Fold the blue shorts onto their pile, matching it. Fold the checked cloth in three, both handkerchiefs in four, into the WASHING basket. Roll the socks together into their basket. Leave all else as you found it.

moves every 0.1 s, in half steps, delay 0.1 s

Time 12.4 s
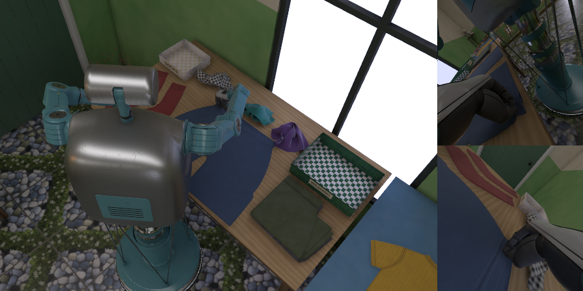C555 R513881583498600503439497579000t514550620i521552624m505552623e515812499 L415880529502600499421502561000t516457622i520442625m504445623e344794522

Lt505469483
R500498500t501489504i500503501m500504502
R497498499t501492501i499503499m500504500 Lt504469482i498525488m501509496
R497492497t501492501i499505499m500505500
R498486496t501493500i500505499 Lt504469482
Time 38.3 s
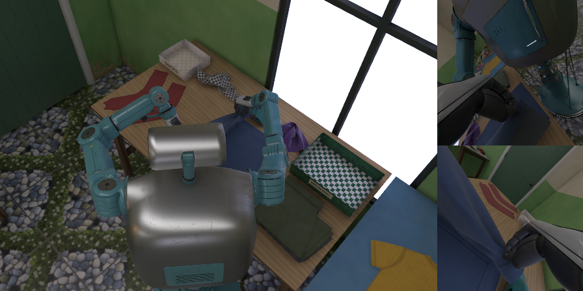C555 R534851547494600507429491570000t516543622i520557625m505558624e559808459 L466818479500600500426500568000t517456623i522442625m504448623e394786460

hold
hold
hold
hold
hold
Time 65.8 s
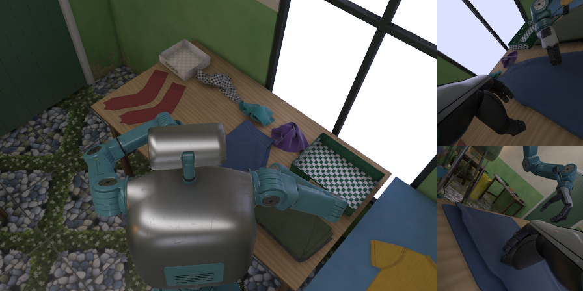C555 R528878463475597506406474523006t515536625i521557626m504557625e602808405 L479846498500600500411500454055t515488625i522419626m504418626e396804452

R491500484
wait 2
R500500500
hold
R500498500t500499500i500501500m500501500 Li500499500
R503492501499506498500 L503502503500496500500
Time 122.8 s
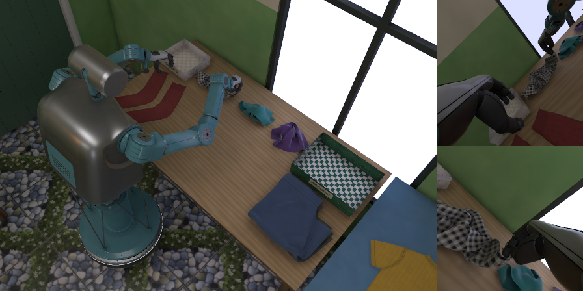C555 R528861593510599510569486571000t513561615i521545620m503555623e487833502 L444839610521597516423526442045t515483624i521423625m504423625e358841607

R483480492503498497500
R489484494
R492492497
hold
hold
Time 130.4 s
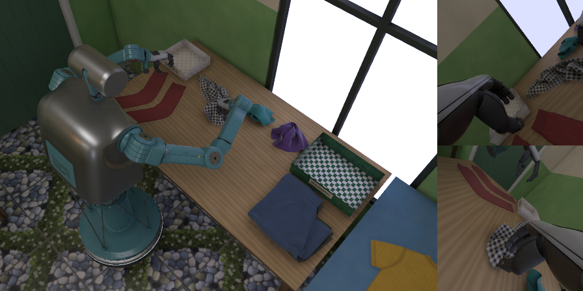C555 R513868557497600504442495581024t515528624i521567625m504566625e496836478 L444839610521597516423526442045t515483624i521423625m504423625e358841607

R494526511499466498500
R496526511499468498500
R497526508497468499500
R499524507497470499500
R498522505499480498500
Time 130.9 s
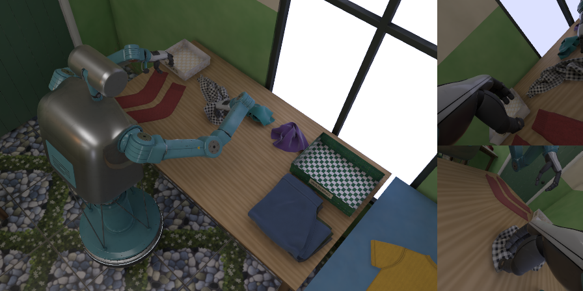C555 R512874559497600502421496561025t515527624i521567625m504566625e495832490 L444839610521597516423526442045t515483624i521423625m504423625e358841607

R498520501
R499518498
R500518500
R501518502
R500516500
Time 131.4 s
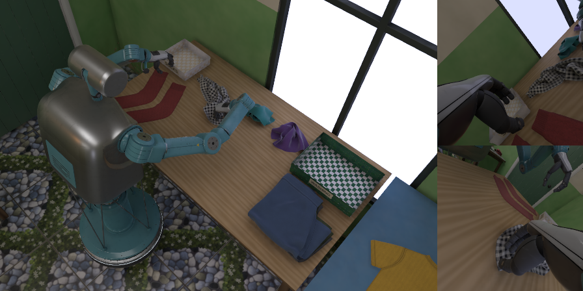C555 R512879559497600502419497558024t515527624i521567625m504566625e494833491 L444839610521597516423526442045t515483624i521423625m504423625e358841607

R500510500
R502506499
hold
R500504500
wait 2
Rt500501500i500498500m500498500
Rt500502500m500499500
Rt500506499i500496499m500498499
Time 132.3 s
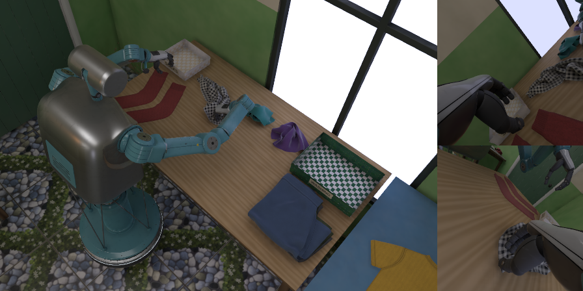C555 R512881559498600502419497558023t515528624i521565625m504565625e494833491 L444839610521597516423526442045t515483624i521423625m504423625e358841607

Rt501510498i500494498m500497499
hold
hold
Rt500504499i500498500m500498500
hold
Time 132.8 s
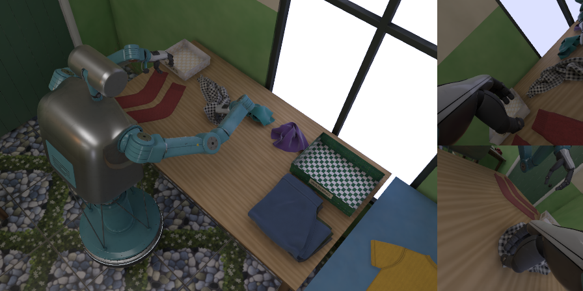C555 R512881559497600502419497558008t516538622i521559624m504562624e493833491 L444839610521597516423526442045t515483624i521423625m504423625e358841607

Ri500498500m500498500
Rt500502500i500498500m500498500
Rm500498500
Rt500502500i500498500m500498500
Rt500502500m500498500
Ri500498500m500498500
Rt500502500i500498500m500498500
Rt500502500m500498500
Rt500502499i500498499m500498499
Rt500503499i500498499m500498499
hold
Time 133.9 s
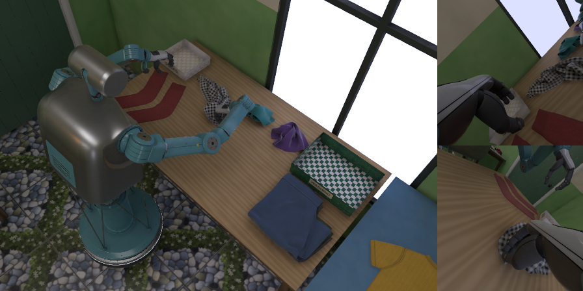C555 R512881559497600502419497558000t516543621i521554623m504556624e493833491 L444839610521597516423526442045t515483624i521423625m504423625e358841607

hold
Rm500499500
R500498500 L505502496t500498500i500502500m500501500
R500496500500502500500 L514506487499496503500t500494500i499504500m500502500
R502490499500504500500 L525508478497492503500t500499500i500501500m500501500
R501486497500504500500 L536512468495490504500t500492499i500506499m500503499
R501484497500506500500 L541516466494490507500t500499500i500503500m500502500
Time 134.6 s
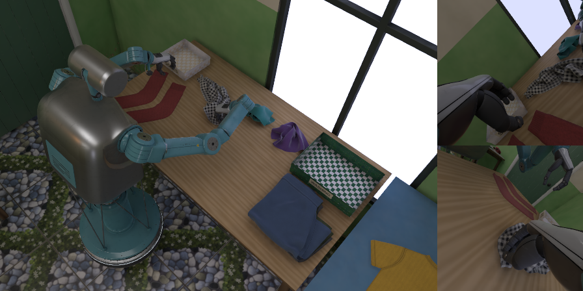C555 R512880559497600502420497560000t516543621i521554623m504555624e494833491 L447840606519597515424524439040t515480624i521426625m504425625e362842606

R502484495500508500500i499498500 L545518464494488507500t500496500i500504500
R504482494500508500500t499494503i500504502m500501502 L545518464494488507500t501487497i500509498m500505499
R504480494500508500500t499497503i500501502m500498502 L543518465494488507500t500498500i500502500m500504500e554490478
R503480492501510502500i500499501 L540518468494488505500t500500501i500501501m500504501e546480485
R504482489501514502500t500503501i500496501m500495500 L538516473495488504500t500501501i500500501m500500501e540474491
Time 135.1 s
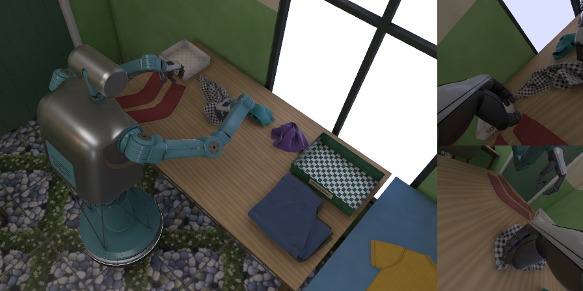C555 R513874557497600502425497566001t515539624i521556625m504554626e495834486 L460846596510599511431515429026t516472623i521432625m504430625e380840599

R508482483501518502500t500504500i500495500 L537518474495488504500t500502501i500500501m500501500e536474492
R508486483501518502500t500502500i500498500m500499500 L529514482496490502500m500501500e528480494
R504494489t500506498i500496498m500498499 Li500499500
R501500497t501510496i499494497m500497498 L504500498500500500500m500501500
Rm500496498
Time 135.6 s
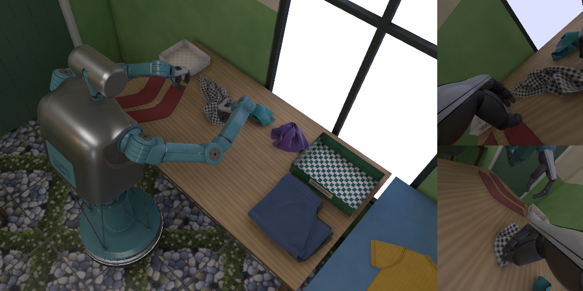C555 R514872554497600503433496574000t515543624i521553625m504551625e496835480 L465848592508599509436512424027t515474624i521432626m504431626e386836597

Rt500503499i500497499m500499500
Ri500498499
R501500502500498500500t501500500i500499500m500501500
R500500504500494500500t500496500i500502500m500505500
R501502506500490500500t500493500i500504500m500507500
R501502506500488500500t500495500i500503500m500505500
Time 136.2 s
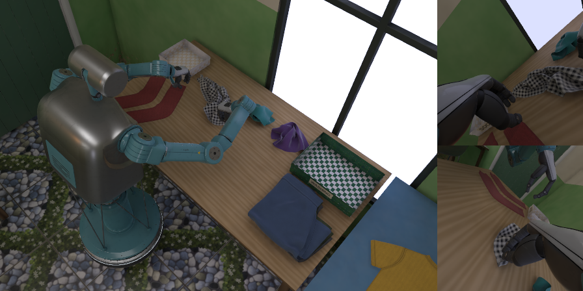C555 R514871555497600503431495572000t515542624i521554626m504552625e496835481 L465848592508599509436512424027t515474624i521432626m504432625e386836597

R501502506500488500500t500494500i500506500m500506500
R501502506499488498500i500504500
R501502506499486498500t500494500i500506500m500505500
R502502508500486500500
R502506508500486500500t500494500i500505500m500505500
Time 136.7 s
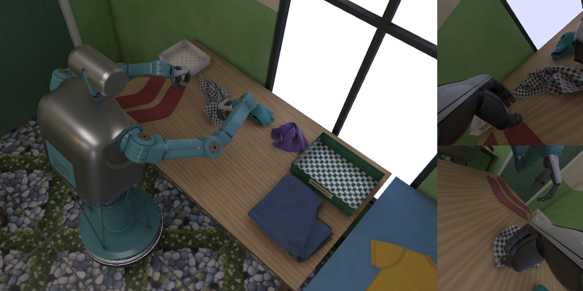C555 R515872557497600503423496564012t515534624i521560625m504560625e496832487 L465848592508599509436512424027t515474624i521432626m504432625e386836597

R503506505499488498500
R501506506499488498500t500495500i500505500m500505500
R503506505500486500500
R500506504500486500500t501495500i500505500m500505500
R502506504499488498500
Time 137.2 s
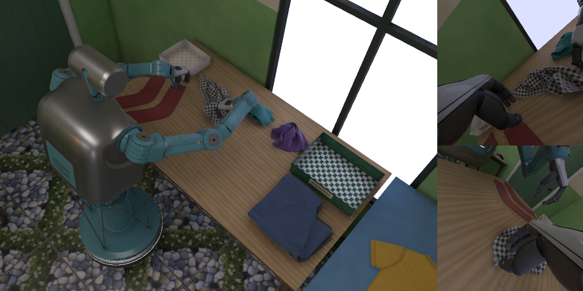C555 R515874559496600502415496553026t515527624i521567625m504567625e495827495 L465848592508599509436512424027t515474624i521432626m504432625e386836597

R502508504499488498500t500495500i500504500m500505500
R501508502500490500500
R499510503
R501512502
R501514502
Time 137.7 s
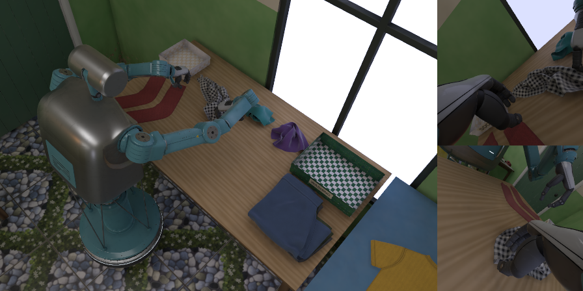C555 R515876559497600502411496546036t515521624i521572625m504573625e493824500 L465848592508599509436512424027t515474624i521432626m504432625e386836597

R501516502
R501518502
R500516500
R500514500
R500510500
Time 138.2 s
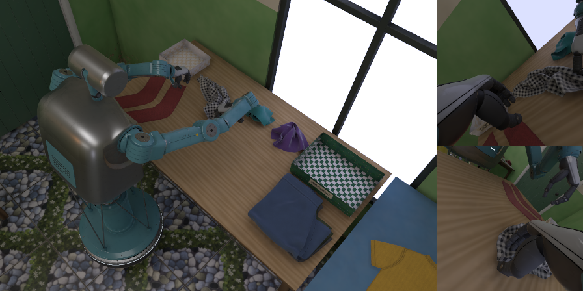C555 R515880559497600502411496546036t515521624i521572625m504573625e492824502 L465848592508599509436512424027t515474624i521432626m504432625e386836597

hold
hold
Rm500500501
Rt500501500
R502504499t500507499i500496499m500499500
R504504498t501512498i500492499m500497499
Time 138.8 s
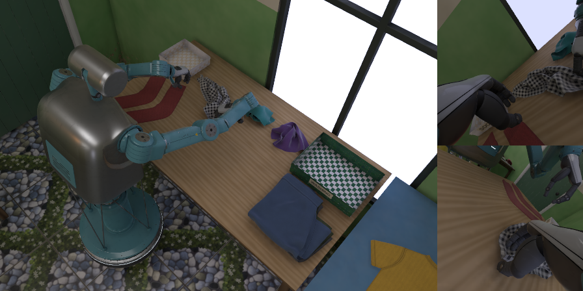C555 R515881560497600502411496546036t515521624i521572625m504572625e492824502 L465848592508599509436512424027t515474624i521432626m504432625e386836597

R505504497t501518496i500488497m500494498
R505502497t501518495i499489497m500493498
Rt501513496i499491498m500494499
R504500498t501508498m500495500
Ri500496500m500496500
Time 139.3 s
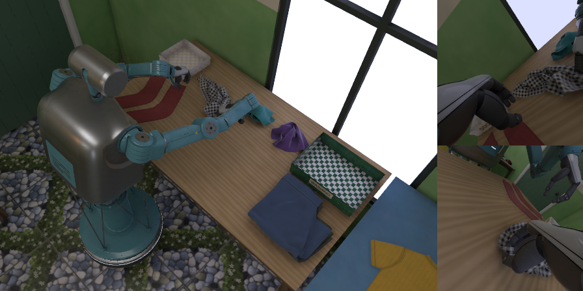C555 R516881559497600502411496546005t516542619i520558622m504566623e492822503 L465848592508599509436512424027t515474624i521432626m504432625e386836597

R504500498t500505499i500496499m500496500
Rt500506499i500494499m500496500
R502500499t500504499i500495499
Rt500502500i500496499
R502500499t500501500i500496499
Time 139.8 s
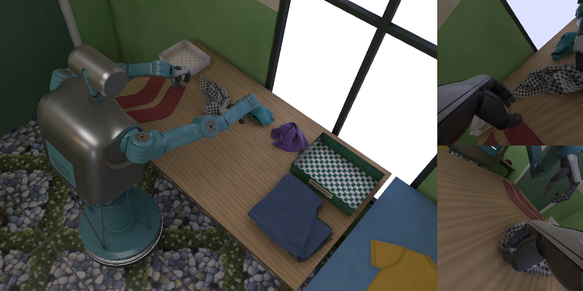C555 R517881559497600502411496546000t516543620i520557623m504560623e492821504 L465848592508599509436512424027t515474624i521432626m504432625e386836597

Rt500500501i500497500
R502502499t500498501i500498500m500500501
Rt500499501m500499501
Rt500504499i500495498m500498500
Ri500496499
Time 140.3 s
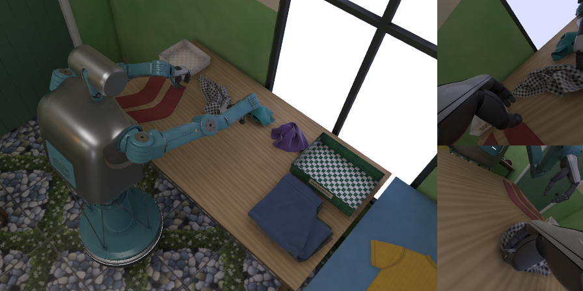C555 R517881559497600502411496546000t516542622i521556624m504559624e491820505 L465848592508599509436512424027t515474624i521432626m504432625e386836597

Rt501509497i500493498m500497499
Rt501511496i500491497m500496499
R501500497t501512495i499490496m500496499
Rt501512495i499490496
Rm500497499
R500498500
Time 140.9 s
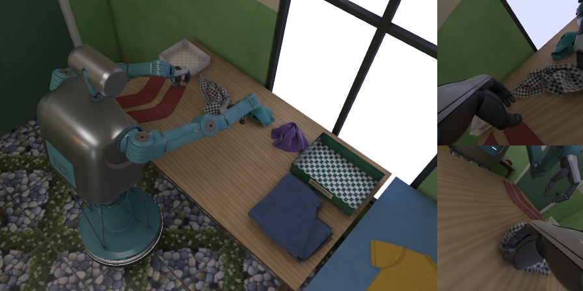C555 R518881558497600502411496546000t516543622i520556624m504556623e492820505 L465848592508599509436512424027t515474624i521432626m504432625e386836597

Ri500489496
hold
Rt501512495m500497499
Rt501513495
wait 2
Rt501513495i499488496m501497499
hold
R500498500500502500500
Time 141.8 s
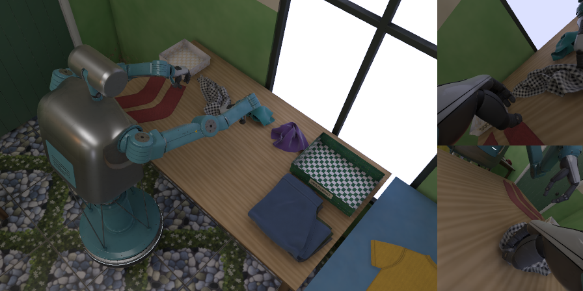C555 R518881558497600502411496546000t516543622i522555625m505555623e492820504 L465848592508599509436512424027t515474624i521432626m504432625e386836597

R500490500500506500500t501514494i498488495m500496499
R501480493500512500500
R501472488500520500500
R501470484500524500500
R502472481501528502500
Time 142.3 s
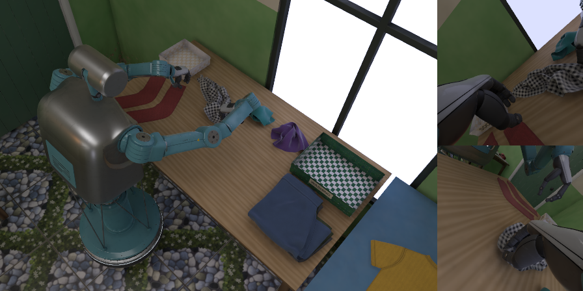C555 R518875556498600502418497558000t516543622i521555625m504554624e495829492 L465848592508599509435512425027t515474624i521432626m504432625e386836597

R505476478501528502500
R508478474503528501500
R510478473503528501500
R511482471501530502500
R514484467501530502500
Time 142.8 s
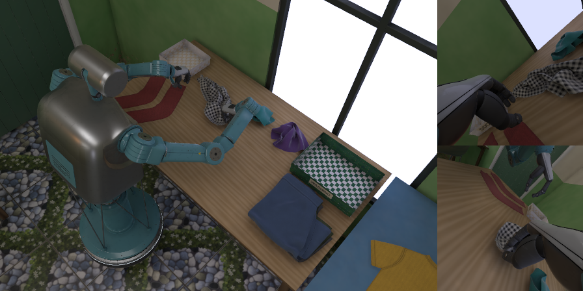C555 R520869550498600503437496577000t515544622i521555625m504554624e498835477 L465848592508599509435512425027t515474624i521432626m504432625e386836597

R516486464503528503500e505506440
R516488464503528503500
R516492464501526502500t502514494
R515494466501524502500
R513496472501518502500
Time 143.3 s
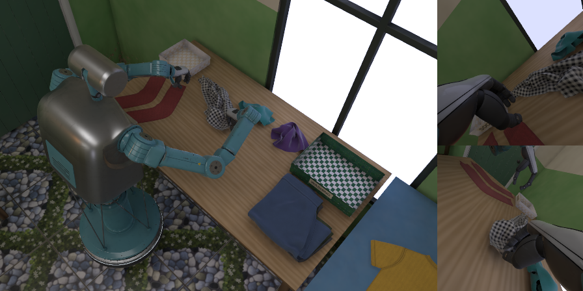C555 R524866541497600506456494590000t515544622i521555625m504554624e498836465 L465848592508599509435512425027t515474624i521432626m504432625e386835597

R510498480500512500500
R505500491500506500500
hold
hold
hold
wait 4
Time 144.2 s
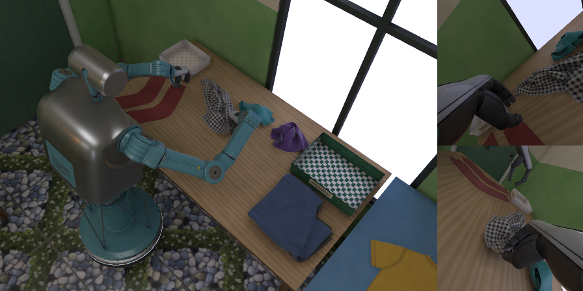C555 R526866538497600506463493593000t515544622i521555625m504554624e498836459 L465848592508599509436512424027t515474624i521432626m504432625e386835597

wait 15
L506502495500506500500
L510504489500512500500e500490509
L517508484499520503500e499480516
L520510482499526503500t500501500i500499500m500499500e497478517
L523512478498530501500e496488511
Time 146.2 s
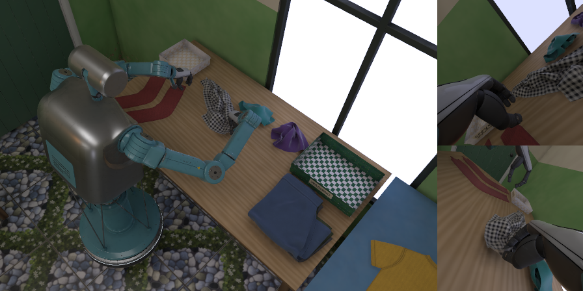C555 R526866538497600506463493593000t515544622i521555625m504554624e498837459 L468849590507599508427511432027t515474624i521432626m504432625e386833599

L524514476498532501500t500502500i500498500e497496503
L526516475498534501500m500499500
L524516476498534501500t500502500m500499500
L523518478499534503500i500499500m500499500
L523518478499534503500t500502500i500499500m500498500
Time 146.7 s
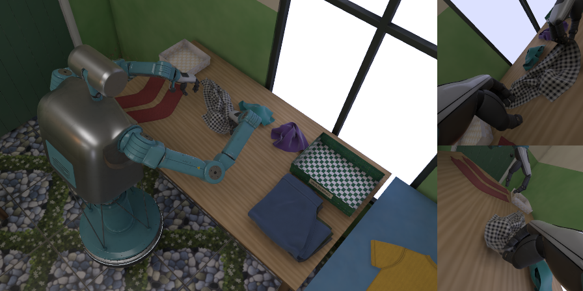C555 R526866538497600506463493593000t515544622i521555625m504554624e498836459 L475854583507600505409509459032t515477624i521430626m504430625e386832600

L523518478498532501500t500501500i500499500
L521518479498532501500t500502500i500498500
L521518479498534501500t500501500
L519518480498534501500t500502500m500499500
L520520482498532501500t500501500
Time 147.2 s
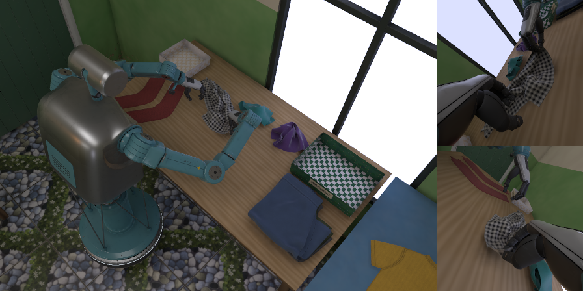C555 R526866538497600506463493593000t515544622i521555625m504554624e498836459 L481859577506600501401507489035t515478624i521428626m504428625e388832598

L518520483500532500500t500501500i500499500m500498500
L518520483501534502500t500501500m500499500
L518520483499534503500
L519522485499532503500
L518524483501532502500
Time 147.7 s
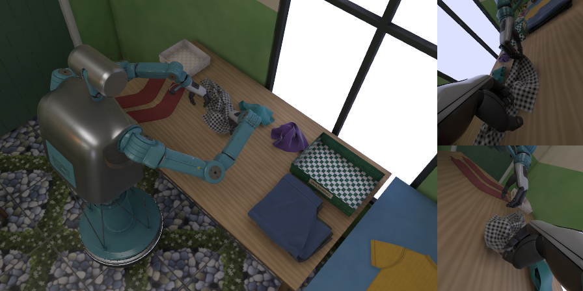C555 R526866538497600506463493593000t515544622i521555625m504554624e498836459 L486865572504600499402505520038t515479624i521427626m504427625e392831595

L518526483501534502500
L518526483501534502500
L517528484500534500500
L515528484500532500500e528484479
L510526489501532502500e529476482
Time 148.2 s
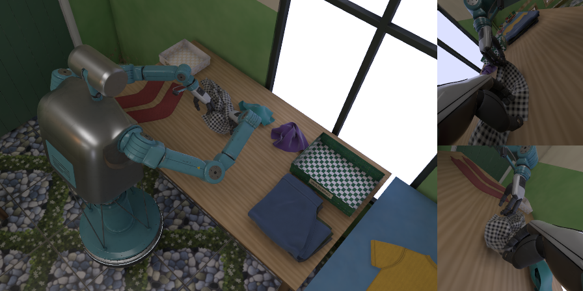C555 R526866538497600506463493593000t515544622i521555625m504554624e498836459 L490872568503600498413503549038t515479624i521427626m504427625e399829589

L508522494501530502500e528476480
L504522498501520502500e519486485
L502520499e507494492
L500518500e501500497
L500518500
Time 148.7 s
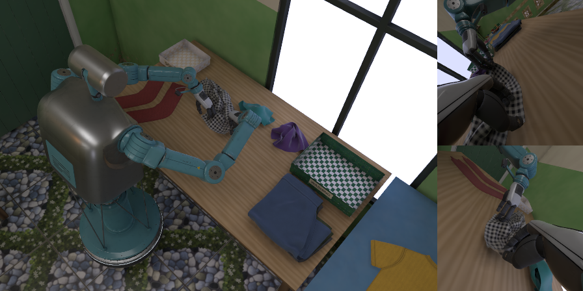C555 R526866538497600506463493593000t515544622i521555625m504554624e498837459 L492878567501600499421502561038t515479624i521427626m504427625e403826586

L500518500e502500499
L500516500e502496499
L501510502e501496502
L500506500e501498502
Le500498500
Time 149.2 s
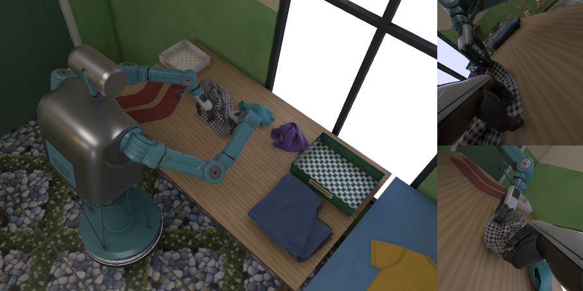C555 R525866538497600506463493593000t515544622i521555625m504554624e498837459 L492881567501600499421502561038t515480624i521427626m504427625e403825586

hold
hold
hold
Lt501500500
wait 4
L498504501t501498500i500502500m500501500
L496504502t501492499i500506499m500503499
L495504504t501484497i499511498m500506499e496496511
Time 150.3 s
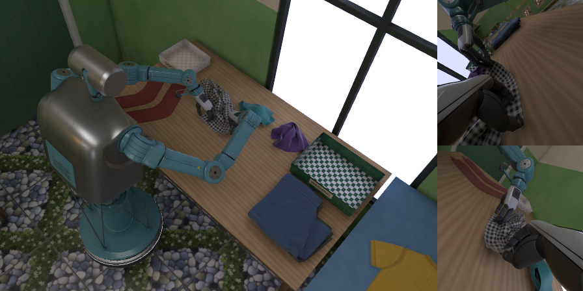C555 R526866538497600506463493593000t515544622i521555625m504554624e498836459 L492881567501600499421502561037t515479624i521428626m504427625e403825586

L495504503t502479495i499514497m500508498e496492511
L496504502t501482495i499511497m500507498e497492508
L497502503t501488497i500509498m500506499e496494506
L497502503t500493498m500505499
L497500503i500505499m500504500
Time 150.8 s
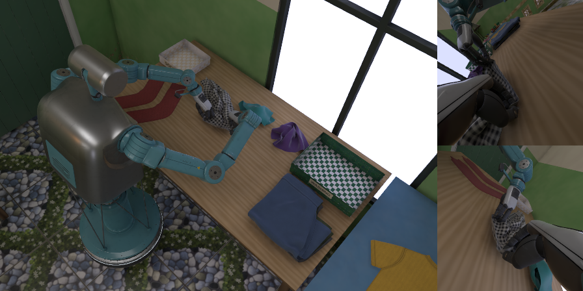C555 R526866538497600506463493593000t515544622i521555625m504554624e498837459 L491881568501600499421502561004t517458620i520442622m504436623e402823588

Lt500495499i500506499m500504500
L496500502t500497500i500505499
Lt500499501i500504500
Ri499487494 Lm500502500
Lt499501501i500503500m500501501
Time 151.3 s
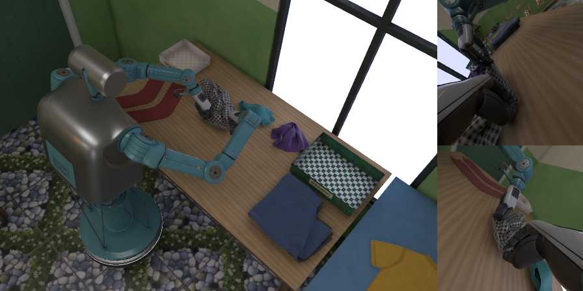C555 R526866538497600506463493593000t515544622i521555625m504554624e498837459 L490881568501600499421502561001t517458621i521443624m504441623e402823589

Ri499487495 L498502501t500497499i500505498m500502500
Li500505499m500502500
Lt500491497i500508497m500504499
Rt502515494 Lt501489496i499510497m500505499
Lt501488495i499510496m500505498
Lt501487495i499511496
Rm500496498 L499502503
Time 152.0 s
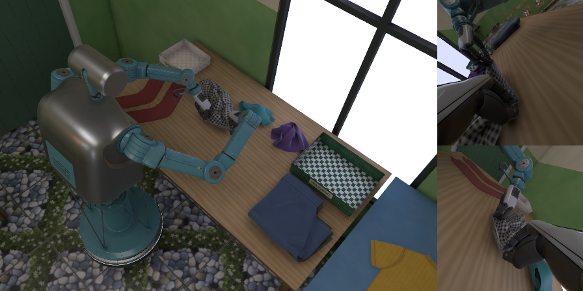C555 R526866538497600506463493593000t515544622i520555625m504554624e498837459 L490881568501600499421502561000t516458622i520444625m504444624e401823589

L501500502
Lm501504498
Ri500486494 L500500500t501487495i500512495m501505498
hold
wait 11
L500494500502498499500
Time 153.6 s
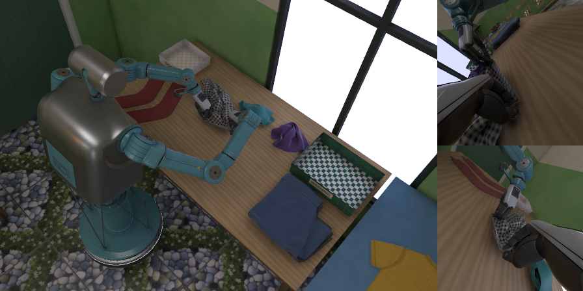C555 R526866538497600506463493593000t515544622i522555625m504554624e498837459 L490881568501600499421502561000t517458622i521444625m505444624e401823589

R498498501499502498500 L500484500502496499500
R495494503498504496500 L499474503502494499500
R493492503497504495500 L498468505504492498500
R493488503497504495500 L498462505504492498500
R493484503498504496500 L500456504504492498500
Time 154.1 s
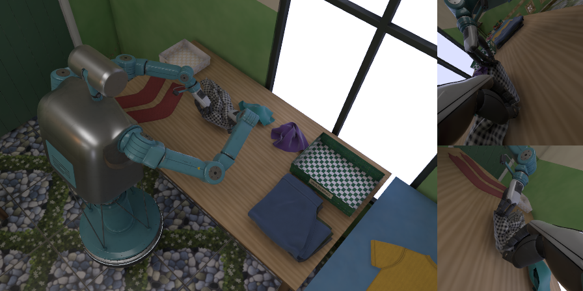C555 R524864538501600505466496594000t515544622i522555625m504554624e498836458 L489874569502600502417501556000t517458622i521444625m505444624e399819593

R494480505500504496500 L498452505503492497500
R492478506501504493500 L498452505505492496500
R492472506505504491500 L497450508506492493500e487464524
R494466507507504492500 L495446509509492491500
R495460509510504493500 L492444512508492490500
